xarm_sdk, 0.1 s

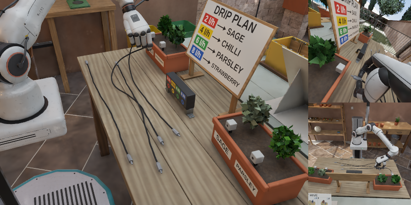R 634 317 125, 18 0 -98, -1 -100 0, 0, tips 24 50 154, 27 80 156, 9 64 89, -14 60 79, -31 60 72. Base. Camera 211 -817 683, 31 75 -59, 92 -38 0
arm.set_servo_cartesian([634.3, 317.0, 125.3, 179.8, -10.3, -0.3])
arm.set_gripper_position(2)
arm.move_thumb(24.5, 50.2, 153.6)
arm.move_index(26.9, 79.7, 155.8)
arm.move_middle(9.3, 63.9, 88.9)
arm.move_ring(-14.1, 60.1, 79.4)
arm.move_little(-31.4, 59.6, 72.4)
base.move(0.0, 0.0, 0.0)

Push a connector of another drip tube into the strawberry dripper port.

arm.set_servo_cartesian([648.8, 315.2, 125.9, 180.0, -9.8, -3.2])
arm.set_gripper_position(0)
arm.move_thumb(26.6, 60.2, 149.6)
arm.move_index(28.1, 70.9, 151.1)
arm.move_middle(9.3, 63.9, 88.8)
arm.move_ring(-14.7, 60.8, 79.2)
arm.move_little(-30.9, 59.6, 72.4)
base.move(0.2, -0.3, 0.0)
